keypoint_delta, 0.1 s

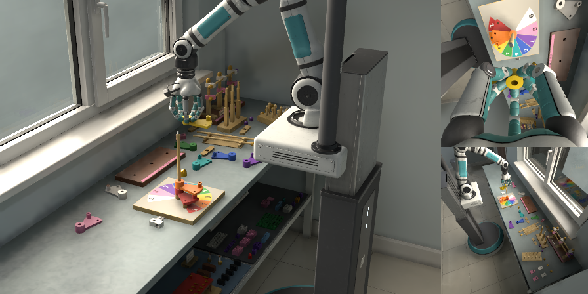R -115 825 2075, 0 100 0, 3 0 100, 26, tips 0 -21 146, 20 -7 146, 13 17 146, -12 16 146, -20 -7 146. Base. Camera 1865, 0 41 91, 100 0 0

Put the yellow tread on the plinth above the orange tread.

R485482475506500516497500486t500508496i491503496m492490494r506493496l510505495 B500500500
